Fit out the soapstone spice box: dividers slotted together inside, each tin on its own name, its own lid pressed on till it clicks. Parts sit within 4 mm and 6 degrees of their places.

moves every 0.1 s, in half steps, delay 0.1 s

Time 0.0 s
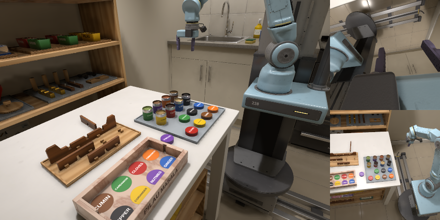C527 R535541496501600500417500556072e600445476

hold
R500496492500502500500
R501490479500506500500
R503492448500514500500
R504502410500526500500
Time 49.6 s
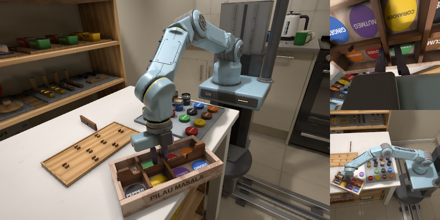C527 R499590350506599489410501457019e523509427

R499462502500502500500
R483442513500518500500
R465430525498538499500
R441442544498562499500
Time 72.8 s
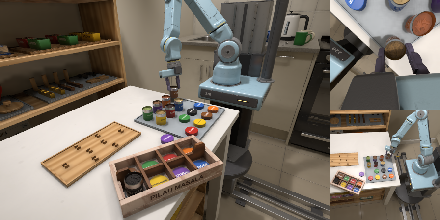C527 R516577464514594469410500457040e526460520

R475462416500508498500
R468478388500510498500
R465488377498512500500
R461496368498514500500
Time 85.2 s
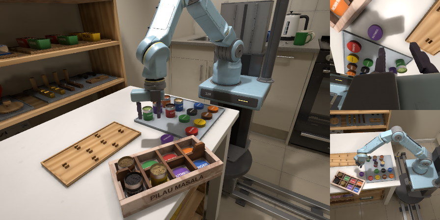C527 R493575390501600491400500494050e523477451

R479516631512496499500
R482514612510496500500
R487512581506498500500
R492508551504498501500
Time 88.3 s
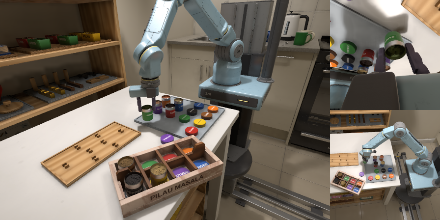C527 R488579406500600501400500490040e521473460

R514476367
R513482371
R514486373
R512488375
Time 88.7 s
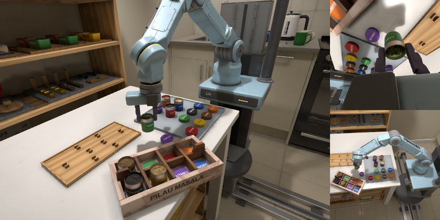C527 R491574378500600501400500490040e524483444

R512494390
R509500405
R506504424
R505510445
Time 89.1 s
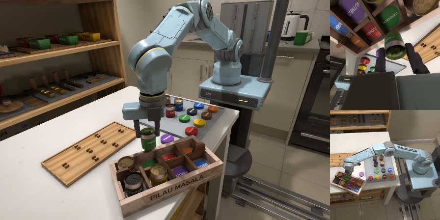C527 R494573355500600501400500490040e528500428

R504510466
R502508483
R499504494
R498502499
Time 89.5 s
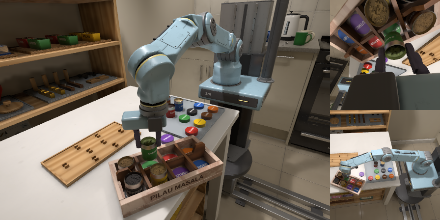C527 R495575349500600501400500491040e531510421

R500502500
hold
hold
hold
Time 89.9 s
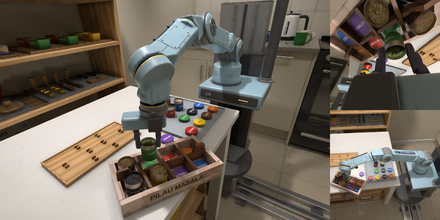C527 R494575349500600501400500491040e530511421

R500518500
R500536500
R500544500
R500542500
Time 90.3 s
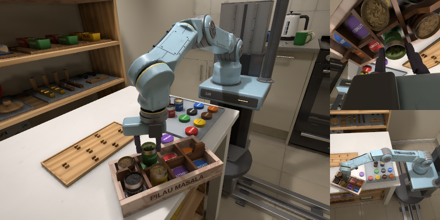C527 R494580349500600501400500491040e530512420

R500530500
R500518500500500498510
R498506500500500500506
R498504500500500500500
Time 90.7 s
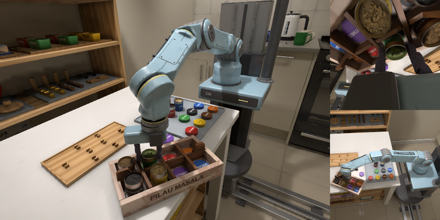C527 R495586349501600501400501490048e529515420

hold
hold
hold
R502482500
R503464503
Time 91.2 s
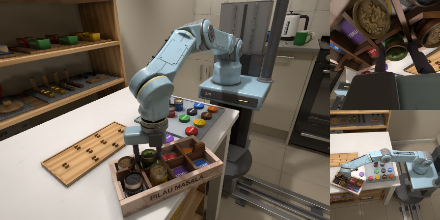C527 R494586349500600501400500490046e529516420

R503452522502500500500
R502452543
R502462565e483410556
R503480580
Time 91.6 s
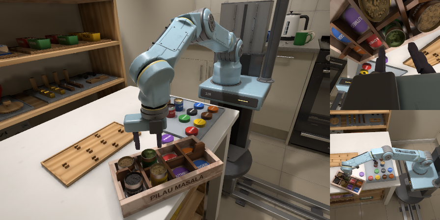C527 R495577354501600501400501491046e529505424

R502488590500500500503
R505494602
R504498614
R503504627
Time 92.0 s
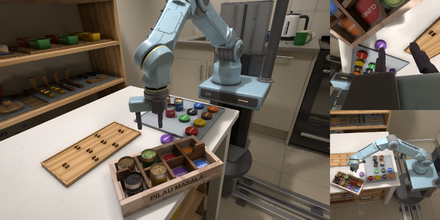C527 R496574373500600501400500490049e526486439

R505506635
R507510643500500500500
R506512641
R504516633
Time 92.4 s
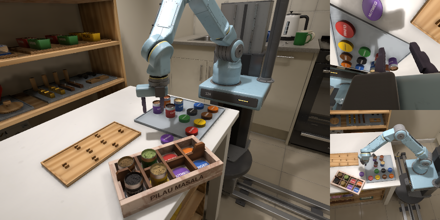C527 R496575402500600500400500491049e526471457

R503516627
R503514602
R504510573
R502506543
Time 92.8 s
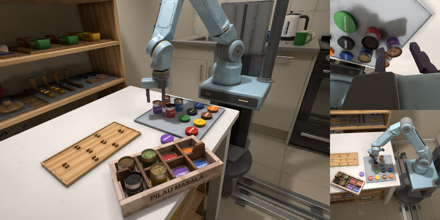C527 R497578429500600500400500491049e526463471

R501504520
R500502506
R499500502
hold
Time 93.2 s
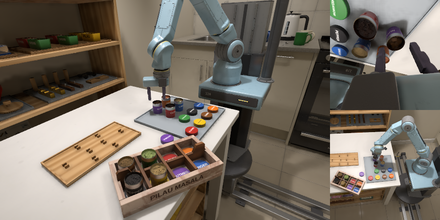C527 R498579435500600500400500490049e526462474

hold
R500500500
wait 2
R500512500
R500524500
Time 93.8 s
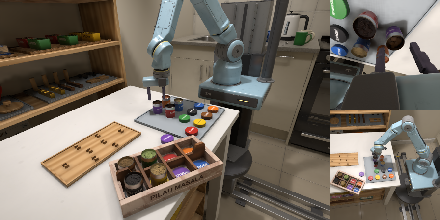C527 R497579435500600501400500491049e526462474

R500530498498500500500
R498530499
R496522499
R496512501500500500460
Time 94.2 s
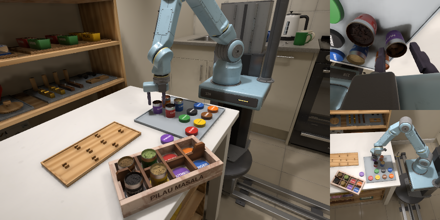C527 R497586435500600500400500491049e523465472

R498504500500500502460
R500500500500500502460
hold
hold
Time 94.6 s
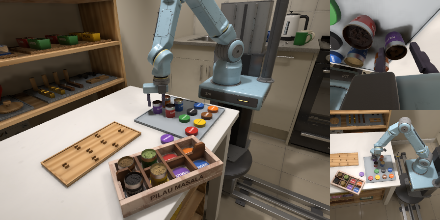C527 R497586435500600500400500491049e523466471

hold
hold
R500500500500500500460
R500500500500500500490
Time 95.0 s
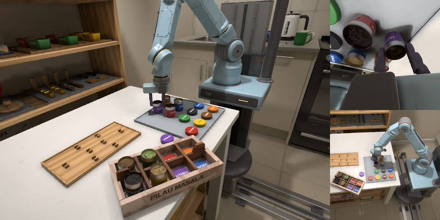C527 R497586435500600500400500491041e523466471

R500500500500500500490
R500500500500500500490
R500498500
R500492500
R500478500
R501464498
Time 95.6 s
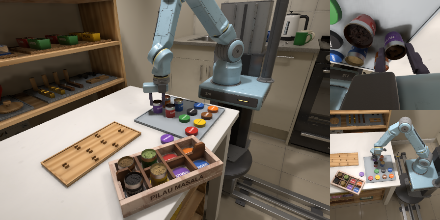C527 R497585435500600500400500491040e523466471

R504442483
R506426459
R516432422
R522450389
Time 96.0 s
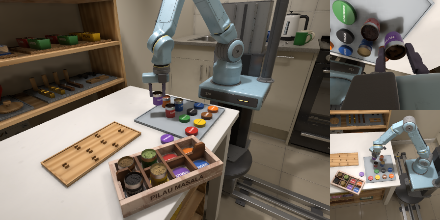C527 R498572429499600500400499491040e529461474

R527468370
R528480363
R528492363500500498500
R526500366e497552422
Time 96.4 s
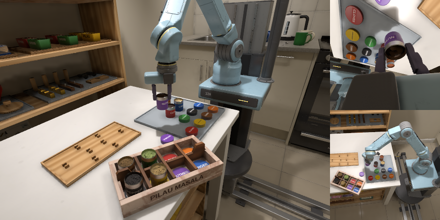C527 R504566400500600501400500491040e533464461

R528506363e500560416
R527510361e506568410
R527514368
R526518372
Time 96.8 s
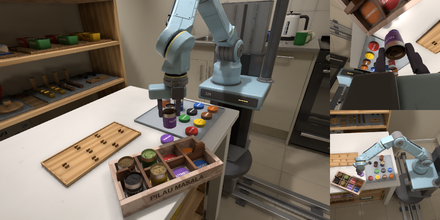C527 R510567371500600501400500490040e533477442

R525524385
R521526396
R514524422
R510522448
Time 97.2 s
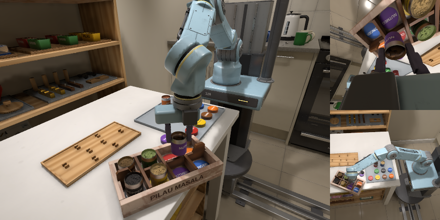C527 R515572347500600501400500491040e538496423

R504514474
R501510489
R498504499
hold
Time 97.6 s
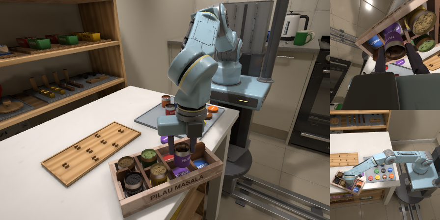C527 R516575342500600500400500491040e540505418

R500502498
hold
R500500500
hold
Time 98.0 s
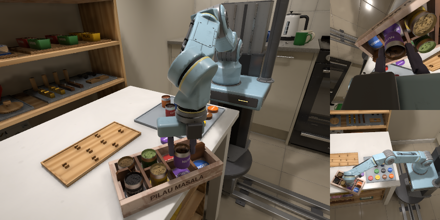C527 R516575341500600500400500491040e540506417

hold
hold
R500518500
R498534499
R498546499
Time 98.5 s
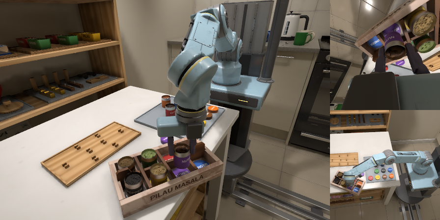C527 R516576342500600500400500491040e540506417

R500542500
R500532500
R500516500500500500510
R500506500500500500506
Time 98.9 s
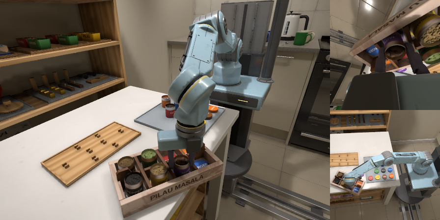C527 R516585341500600500400500491040e539510416

hold
hold
hold
hold
R502482501
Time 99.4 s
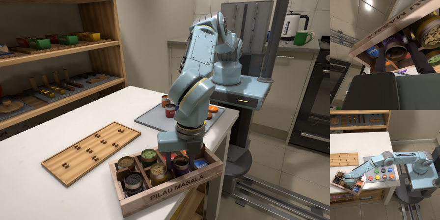C527 R516586341500600500400500491046e539511416

R503466503
R500452518
R499452539
R498460566
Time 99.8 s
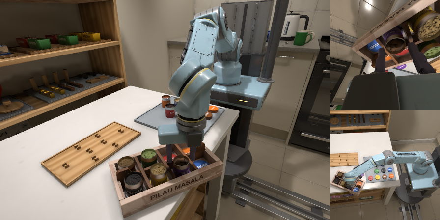C527 R516580343500600500400500491046e539505418

R497476585
R494488598502500500503
R495494611
R494500623e481426583
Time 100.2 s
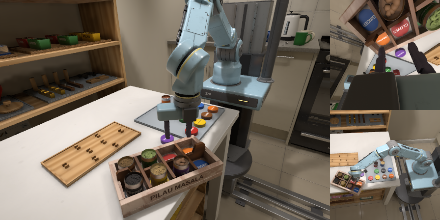C527 R515574360500600501400500491048e536487430

R492504634
R493508636
R494512640500500500500
R493514638
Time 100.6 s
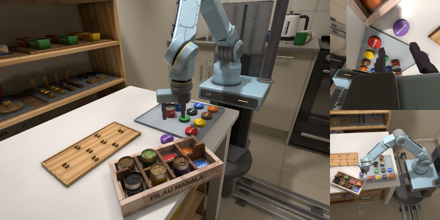C527 R514575388500600501400500491049e533472448

R491516630
R493516619
R496512590
R498508558
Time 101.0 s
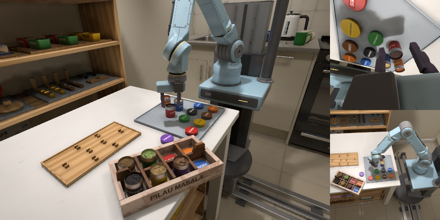C527 R512578417500600500400500491049e532463463

R498506533
R500502515
R499500504
hold
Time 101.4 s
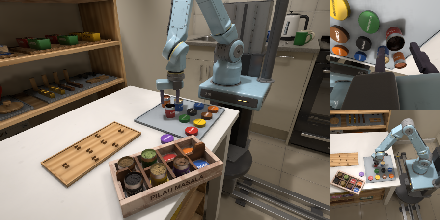C527 R512579425500600500400500491049e532461468

R500500500
hold
R500500500
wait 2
R500512500
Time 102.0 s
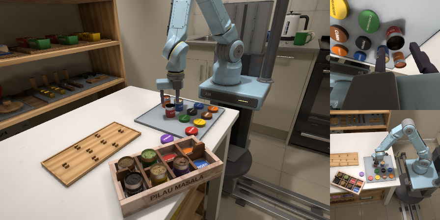C527 R512579425500600500400500491049e532461468

R500524500
R498532499
R496532501
R496522501
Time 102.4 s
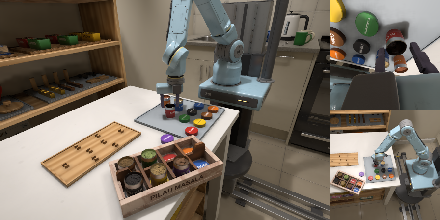C527 R511584425500600500400500491049e530463465

R498512500498500500460
R498504499498500500460
R498502500500500500460
R500500500500500500490
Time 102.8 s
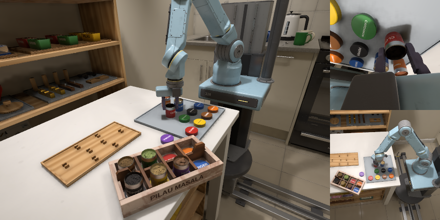C527 R511587425500600500400500490041e529465464

R500500500500500500490
R500498500500500500490
R500494498
R500484492
R499476480
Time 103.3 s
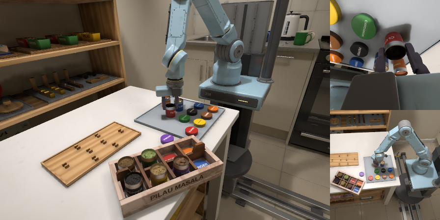C527 R511586425500600500400500490040e529465464

R500468449
R499464414
R497466389
R496470377
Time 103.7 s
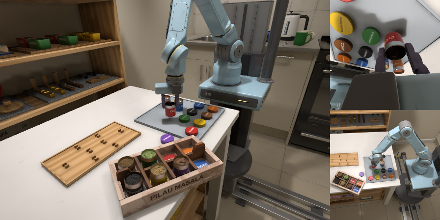C527 R510580415500600500400500490040e531465462

R497476373
R496480369
R497484371
R495488373
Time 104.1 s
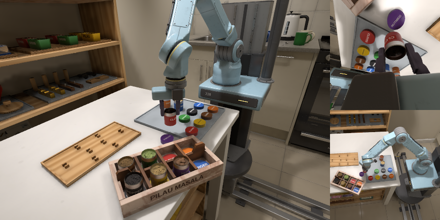C527 R510574387500600500400500490040e532473448

R498496383
R498502400
R497506431
R496510460
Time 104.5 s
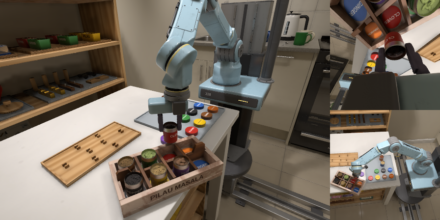C527 R509573362500600500400500490040e533487432

R497510480
hold
R500502498
R500502500
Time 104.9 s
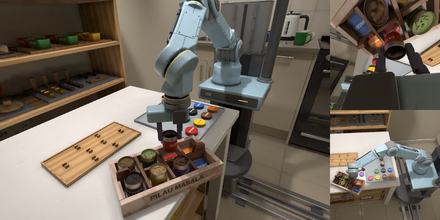C527 R509575356500600500400500490040e534493428

hold
hold
hold
R502518500
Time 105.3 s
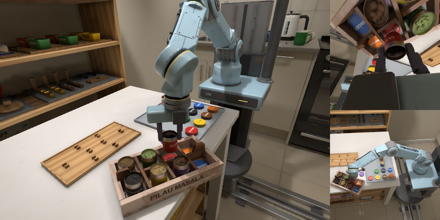C527 R509575356500600500400500490040e534493428

R502536500502500500500
R500546498
R500544498
R500532500
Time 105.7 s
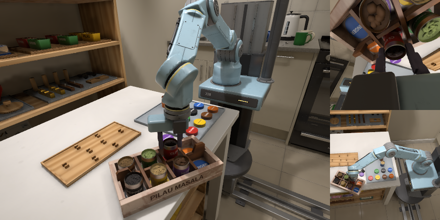C527 R509583356500600501400500490040e533497426

R500518500500500500510
R498506500500500500506
hold
hold
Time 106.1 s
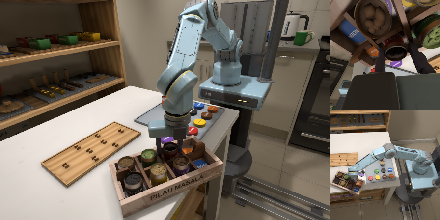C527 R509586356500600501400501490046e532499425

R500500500
hold
hold
R502484500
R503466503
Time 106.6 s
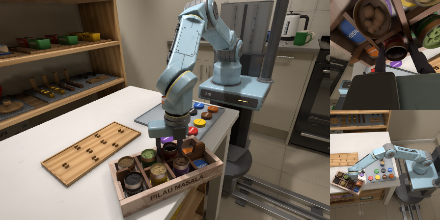C527 R509586356500600501400501491046e532499425

R507450519e499460521
R508450539502500500500
R512460571
R514476598500500500503
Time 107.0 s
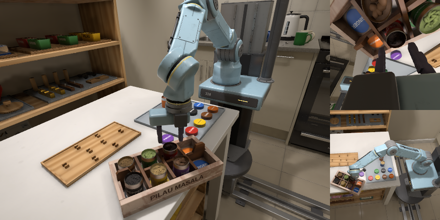C527 R510577360500600501400501490046e533491430

R517486617
R519496627
R520502637
R520506637
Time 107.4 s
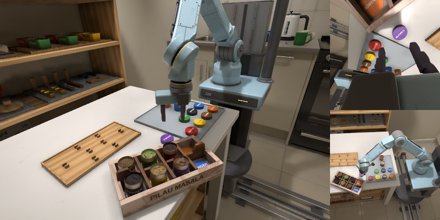C527 R514574384500600501400500490049e533473446

R520512637
R520514637
R517514636
R518514623
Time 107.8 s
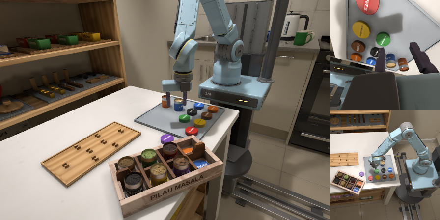C527 R518576415500600501400500490049e536461462

R515514603
R510510572
R506508542
R503504520
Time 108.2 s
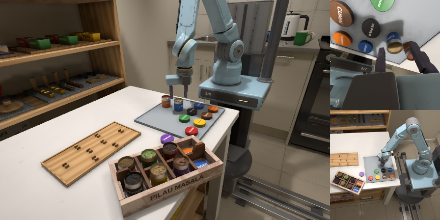C527 R521578436500600501400501490049e538456472

R500502508
hold
R500500502
hold
